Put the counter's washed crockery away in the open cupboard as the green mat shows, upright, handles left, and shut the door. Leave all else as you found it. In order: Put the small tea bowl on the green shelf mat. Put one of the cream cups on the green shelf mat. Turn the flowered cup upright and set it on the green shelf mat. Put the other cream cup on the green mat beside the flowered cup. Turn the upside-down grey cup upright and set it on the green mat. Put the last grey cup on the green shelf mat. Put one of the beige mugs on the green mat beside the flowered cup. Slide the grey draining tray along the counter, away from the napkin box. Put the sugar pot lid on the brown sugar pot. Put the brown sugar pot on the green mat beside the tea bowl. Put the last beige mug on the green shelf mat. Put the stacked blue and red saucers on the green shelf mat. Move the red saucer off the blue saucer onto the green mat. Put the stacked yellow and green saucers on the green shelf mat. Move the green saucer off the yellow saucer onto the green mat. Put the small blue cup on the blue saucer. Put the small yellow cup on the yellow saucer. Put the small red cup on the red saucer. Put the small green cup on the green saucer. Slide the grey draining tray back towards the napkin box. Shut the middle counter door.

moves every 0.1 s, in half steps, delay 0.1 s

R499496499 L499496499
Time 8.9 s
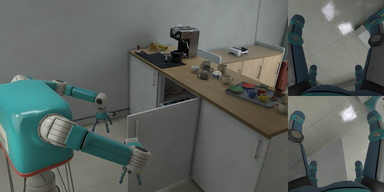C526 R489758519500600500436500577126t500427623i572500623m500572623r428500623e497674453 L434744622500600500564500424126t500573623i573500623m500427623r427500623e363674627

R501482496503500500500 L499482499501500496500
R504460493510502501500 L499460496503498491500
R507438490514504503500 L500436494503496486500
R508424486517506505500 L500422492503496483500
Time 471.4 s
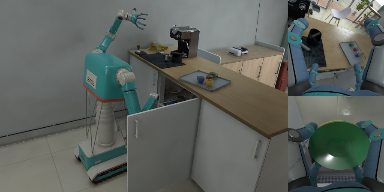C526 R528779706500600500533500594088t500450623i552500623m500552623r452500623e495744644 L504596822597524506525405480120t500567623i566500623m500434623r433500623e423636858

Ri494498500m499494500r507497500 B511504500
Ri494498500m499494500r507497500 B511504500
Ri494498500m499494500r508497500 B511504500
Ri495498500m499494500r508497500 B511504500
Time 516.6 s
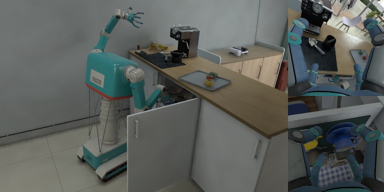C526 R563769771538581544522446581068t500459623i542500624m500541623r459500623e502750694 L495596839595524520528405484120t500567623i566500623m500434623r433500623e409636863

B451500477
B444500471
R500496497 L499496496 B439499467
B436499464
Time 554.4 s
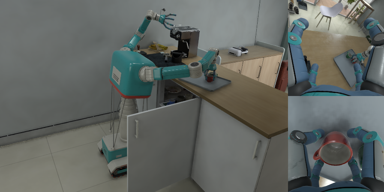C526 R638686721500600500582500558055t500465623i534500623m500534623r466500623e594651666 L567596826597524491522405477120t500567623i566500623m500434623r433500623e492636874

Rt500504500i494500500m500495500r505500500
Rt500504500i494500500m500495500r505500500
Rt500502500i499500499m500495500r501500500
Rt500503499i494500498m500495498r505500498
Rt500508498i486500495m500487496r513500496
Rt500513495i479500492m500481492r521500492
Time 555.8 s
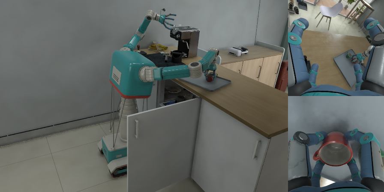C526 R638686721500600500582500558044t500470622i528500623m500528622r471500623e594651666 L567596826597524491522405477120t500567623i566500623m500434623r433500623e492636874

R497460497505500486500
R493452496507500479500
R487446496508500474500
R477446492511500472500
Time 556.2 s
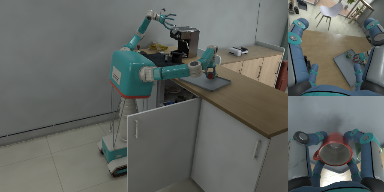C526 R637679721510599503581490558044t500470622i528500623m500528622r471500623e592648663 L567596826597524491522405477120t500567623i566500623m500434623r433500623e492636874

R466448489511500472500
R460456487509500473500
R460466487507500479500
R469480489504500487500
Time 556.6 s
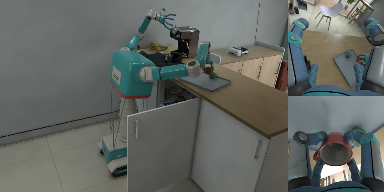C526 R632669720530595510577469556044t500470622i528500623m500528622r471500623e588644652 L567596826597524491522405477120t500567623i566500623m500434623r433500623e492636874

hold
R496496499
hold
hold
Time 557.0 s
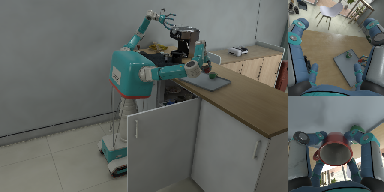C526 R628667718536593512575464556044t500470622i528500623m500528622r471500623e585644648 L567596826597524491522405477120t500567623i566500623m500434623r433500623e492636874

B497500500
B486500500
B472500500
B459500500
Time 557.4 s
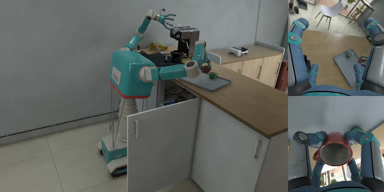C526 R627667718535593512575465556044t500470622i528500623m500528622r471500623e583644647 L566596826597525491522405477120t500567623i566500623m500434623r433500623e490636873

B450500500
B444500500
B440500499
B442500499
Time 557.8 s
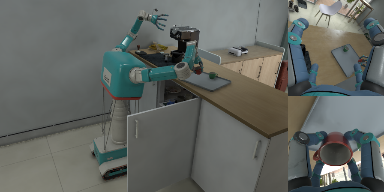C526 R607667709535593512575464556044t500470622i528500623m500528622r471500623e564644639 L546596817597524491522405477120t500567623i566500623m500434623r433500623e471636865

B448500499
B457500499
B469500499
B483500499
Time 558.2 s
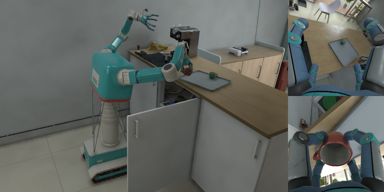C526 R587666699536593512575464556044t500470622i528500623m500528622r471500623e544644630 L526596807597524491521405477120t500567623i566500623m500434623r433500623e451636855

B492500504
B489500515
Ri481499492r520499492 B480500531
R490490499i481499492r520499492 L484490496 B471500545
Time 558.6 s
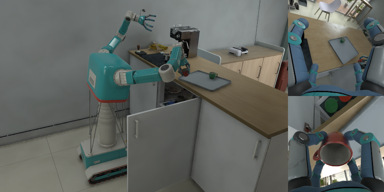C526 R583667699535593512574465557044t500470622i528500623m500528622r471500623e540644628 L521597806597525493523405477120t500567623i566500623m500434623r433500623e444636853

Ri481499492r520499492 B464500560
R500498503i481499493r520499492 L497500503 B458500573
R500496503i481499493r520499492 B455501581
Ri481499493r520499492 B453502587
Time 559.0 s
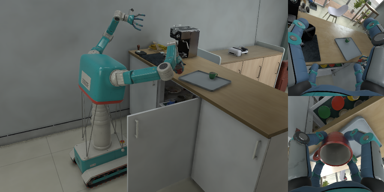C526 R569666713533593518565464567044t500470622i528500623m500528622r471500623e538644638 L490596809597524507525405481120t500567623i566500623m500434623r433500623e404636842

R500498500i481499493r520499493 L499496499 B453503593
Ri481499493r519499493 B455504595
Ri481499493r519499493 B460506589
Ri481498493r520498493 B467508578
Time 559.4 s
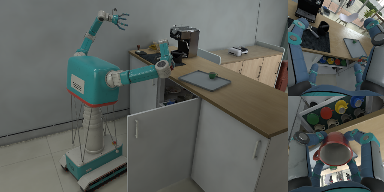C526 R553666726530593523553464577044t500470622i528500623m500528622r471500623e536644646 L460596808594524523528405485120t500567623i566500623m500434623r433500623e374636829

Ri481498493r520498493 B476510567
Ri481498493r520498492 B486511553
R501498499i481498493r520498492 L504500501
Ri481498493r520498492
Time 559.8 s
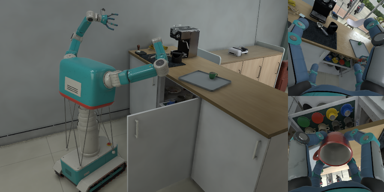C526 R541666735527593526543464583044t500470622i528500623m500528622r471500623e534644655 L439596805591524534530405488120t500567623i566500623m500434623r433500623e351636816

Ri481498493r519498492 L504498501
R501496493i481498493r519498492 L503496494
R498494493i481498493r519498492
Ri481498493r519498493
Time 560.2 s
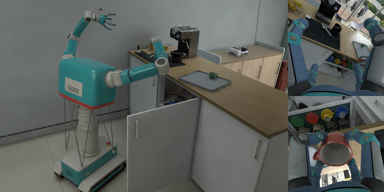C526 R539666741526593527539464585044t500470622i528500623m500528622r471500622e535643659 L434596806589524538530405490120t500567623i566500623m500434623r433500623e346636814

Ri481498493r519498493
Ri481498493r519498493
Ri481498493r519498493
Ri481498493r519498493
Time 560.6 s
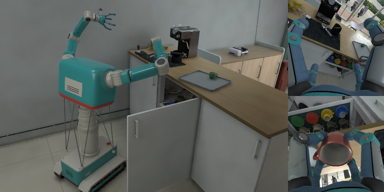C526 R540667741525593527539464585044t500470622i528500623m500528622r471500622e535644659 L435596807589524538530405490120t500567623i566500623m500434623r433500623e346636814

Ri481498493r519498493 B500500500
R497498500i481498493r519498493
R494498503500502500500i481498493r519498493
R497504511499504501500i481498493r519498493
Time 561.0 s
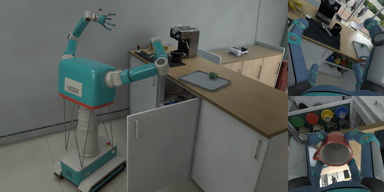C526 R539667741525593527539464585044t500470622i528500623m500528622r471500622e535644659 L434596806589524538530405490120t500567623i566500623m500434623r433500623e345636813

R496512518497504503500i481498493r519498493e503514525
R492512520496506504500i481498493r519498493e503520534
R491516524496510504500i481498493r519498493e502520538 L499496496
R489520531497510506500i481498493r519498493e501524545
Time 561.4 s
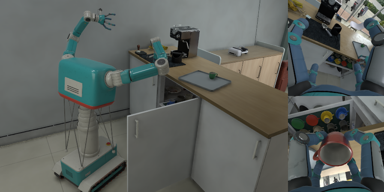C526 R538670745524594524544467584044t500470622i528500623m500528622r471500622e536647667 L434596807589524538530405490120t500567623i566500623m500434623r433500623e346636813

R486524537496512507500i481498493r519498493e498526554
R482528541494516509500i481498493r519498493e495532562
R478532546493518510500i481498493r519498493e490536568
R475538549492522511500i481498493r519498493e486540570
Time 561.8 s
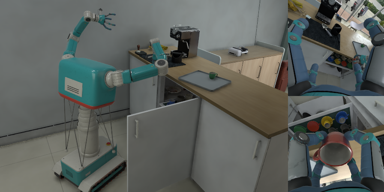C526 R536675753521596519553472580044t500470622i528500623m500528622r471500622e535651676 L435596807589524538530405490120t500567623i566500623m500434623r433500623e346636814

R475542551493526513500i481498493r519498493e480544575
R473546554493534516500i481498493r519498493e474548573
R470552554493546521500i481498493r519498493e467550577
R470558554495560526500i481498493r519498493e464552568
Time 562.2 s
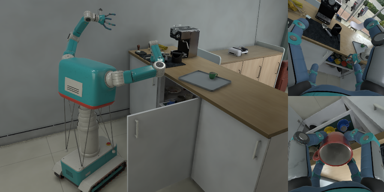C526 R530685764514599510570483569044t500470622i528500623m500528622r471500622e531661692 L435596807589524538530405490120t500567623i566500623m500434623r433500623e346636814

R475562549498574528500i481497493r519498493e464560557
R485562536502582527500i481497493r519497493e470572540
R498560520505586527500i481497493r519497493e478584517
R511558505507588524500i481497493r519497493e487588496
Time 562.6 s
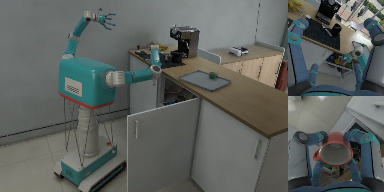C526 R525698774496600505597502525044t500470622i528500623m500528622r471500622e524674705 L435596807589524538530405490120t500567623i566500623m500434623r433500623e346636814

R523560494513590521500i481497493r519497493e494594477 L499496499
R529564484516590518500i481497493r519497493e494602461
R535566473517588514500i481497493r519497493e491604449
R538566464517584511500i481497493r519497493e483604442
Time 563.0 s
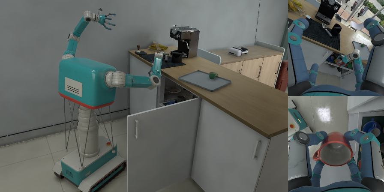C526 R530714773487597522586522454044t500470622i528500623m500528622r471500622e521700698 L435596807589524538530405490120t500567623i566500623m500434623r433500623e346636814

R536562457516574507500i481497493r519497493e468602450
R532558456516564504500i481497493r519497493e446600467
R530562451514560503500i481497493r519497493e432598470
R533572440513562501500i481497493r519497493e431592459
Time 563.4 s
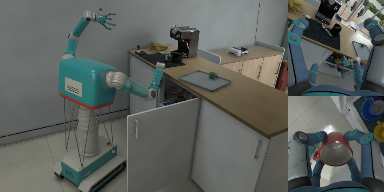C526 R538728765498592538550534420044t500470622i528500623m500528622r471500622e510721689 L435596807589524538530405490120t500567623i566500623m500434623r433500623e346636814

R533574432513562498500i481497493r519497493e435582446
R528570427514560497500i481497493r519497493e434572442
R521566426513554496500i481497493r519497493e431564445
R517566425510550496500i481497493r519497493e430554446
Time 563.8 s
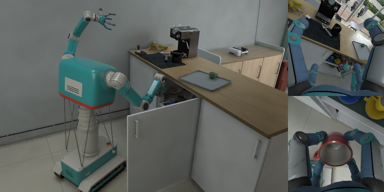C526 R545744750518588544511542410044t500470622i528500623m500528622r471500622e496737677 L435596807589524538530405490120t500567623i566500623m500434623r433500623e346636814

R513562429507544496500i481497493r519497493e433544452
R509556431507540496500i481497493r519497493e434536456
R506552433506536494500t500514495i481497493r519497493
R505544438506532494500i481497493r519497493
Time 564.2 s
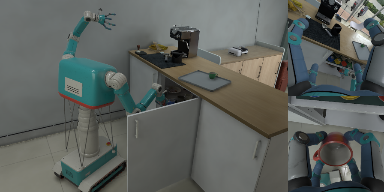C526 R548757736532585541486547413044t500470622i528500623m500528622r471500622e485744669 L435596807589524538530405490120t500567623i566500623m500434623r433500623e346636814

R500538445504528496500i481497493r519497493
R498532451503524497500i481497493r519497493
R498526459503520497500i481497493r519497493
R498520468503516497500i481497493r519497493
